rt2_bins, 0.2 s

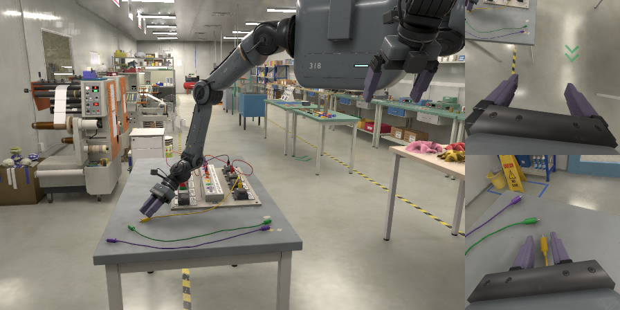R 250 -660 859, 76 -20 -62, -26 -97 0, 33. L 307 182 1352, -41 -28 -87, -57 82 0, 94. Base. Camera 1130 310 1408, -81 -53 -24, -55 84 1

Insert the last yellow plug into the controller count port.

0 128 129 117 128 128 128 165 128 128 128 128 128 128 0 128 128 128
